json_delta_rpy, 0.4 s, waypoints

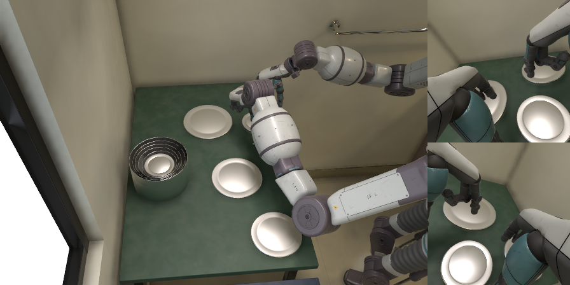R 688 -221 104, 0 14 -99, 100 -3 0, 72, tips 21 -5 153, 21 120 154, 8 54 93. L 734 -90 104, -6 -14 -99, -90 43 0, 72, tips 21 5 153, 21 -121 155, 8 -54 93. Base. Camera 358 992 1141, 29 -62 -72, -90 -43 0

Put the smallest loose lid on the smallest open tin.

{"right": {"position": {"x": 7.8, "y": 11.2, "z": -48.3}, "rotation": {"roll": 0.9, "pitch": -0.2, "yaw": -0.5}, "thumb": {"thumb_x": 0.1, "thumb_y": 0.1, "thumb_z": 0.0}, "index": {"index_x": 0.1, "index_y": 0.2, "index_z": 0.0}, "middle": {"middle_x": 0.0, "middle_y": -0.1, "middle_z": 0.0}}, "left": {"position": {"x": -16.0, "y": -34.8, "z": -46.7}, "rotation": {"roll": -0.6, "pitch": -0.2, "yaw": -4.3}, "grip": 0.60, "thumb": {"thumb_x": 0.1, "thumb_y": -0.1, "thumb_z": 0.0}, "index": {"index_x": 0.1, "index_y": -0.2, "index_z": 0.0}, "middle": {"middle_x": 0.0, "middle_y": 0.0, "middle_z": 0.5}}, "base": {"forward": 0.0, "left": -0.1, "turn_left": 0.0}}
